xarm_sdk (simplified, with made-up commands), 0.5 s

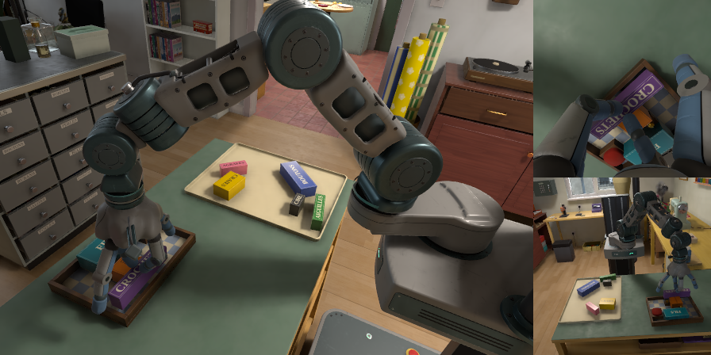R 583 315 87, 1 0 -100, 100 4 1, 7, tips 0 -12 156, 98 0 155, 0 15 156, -97 0 156. Base. Camera 229 616 605, 29 -76 -58, -91 -41 8
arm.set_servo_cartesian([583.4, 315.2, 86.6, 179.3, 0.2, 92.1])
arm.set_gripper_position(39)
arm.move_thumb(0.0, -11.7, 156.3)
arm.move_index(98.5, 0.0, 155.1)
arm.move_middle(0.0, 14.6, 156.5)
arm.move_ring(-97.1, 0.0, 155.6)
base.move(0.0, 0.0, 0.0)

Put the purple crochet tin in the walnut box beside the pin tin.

arm.set_servo_cartesian([583.6, 315.7, 61.8, 179.4, 0.2, 92.6])
arm.set_gripper_position(0)
arm.move_thumb(0.0, 1.2, 149.2)
arm.move_index(98.2, 0.0, 155.2)
arm.move_middle(0.0, -5.5, 144.2)
arm.move_ring(-97.2, 0.0, 155.5)
base.move(0.1, 0.0, 0.0)
